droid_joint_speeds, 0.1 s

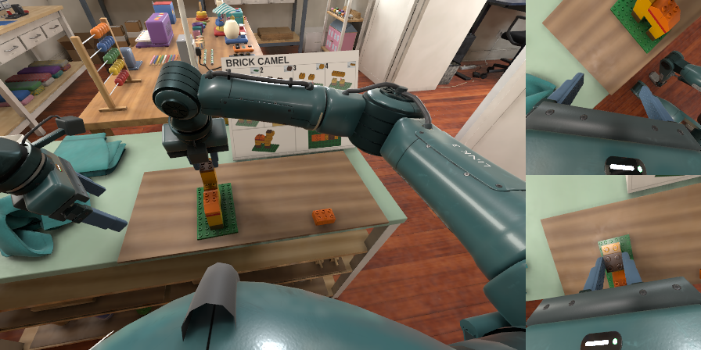R joints 84 6 -81 88 65 -95 77, 489 52 865, 32 1 -95, 3 -100 0, 31. L joints 69 71 -63 127 89 -80 -1, 395 232 870, 20 -28 -94, -82 -57 0, 100. Torso joints 275. Base. Camera 108 -14 1204, 68 -12 -72, -17 -99 0

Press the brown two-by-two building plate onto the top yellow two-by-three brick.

[0.00, 0.00, 0.00, 0.00, 0.00, 0.00, 0.00, 1.00, 0.00, 0.00, 0.00, 0.00, 0.00, 0.00, 0.00, 0.09, 0.000, 0.000, 0.000, 0.00]
